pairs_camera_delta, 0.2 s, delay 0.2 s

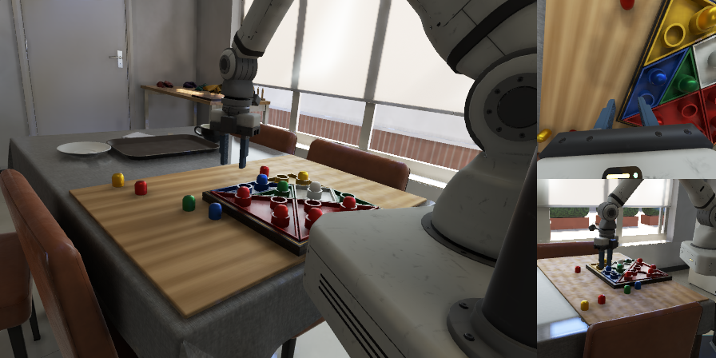R -86 -43 831, -9 94 32, 93 19 -32, 39. Camera 321, 9 -94 -32

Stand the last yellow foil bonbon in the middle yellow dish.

position x=-106 y=-7 z=-8 rotation rx=+0.0 ry=-0.1 rz=+0.1
